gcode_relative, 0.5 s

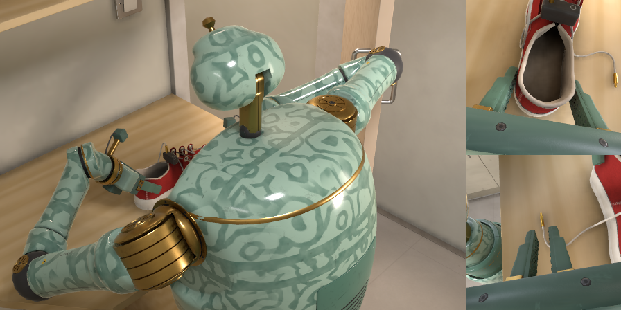R 320 -185 61, 8 76 -64, 100 -8 4, 15. L 464 -81 60, -4 -74 -67, -100 6 0, 63. Base. Camera -557 746 1041, 55 -61 -57, -75 -66 -1

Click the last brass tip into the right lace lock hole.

T1 G91 G1 X0.3 Y10.9 Z-7.8 A0.6 B0.4 C-0.4 S15.3
T2 G91 G1 X0.0 Y0.0 Z0.0 A0.0 B0.0 C0.0 S53.6
